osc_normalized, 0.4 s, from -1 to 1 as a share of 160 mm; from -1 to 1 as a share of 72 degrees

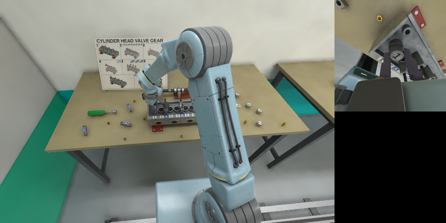R 518 214 108, 0 0 -100, 86 -51 0, 27. Base. Camera 17 178 672, 64 -5 -76, -8 -100 0

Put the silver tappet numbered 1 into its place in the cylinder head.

[0.000, 0.003, -0.060, 0.000, 0.000, 0.000, 0.51, 0.000, 0.000, 0.000]
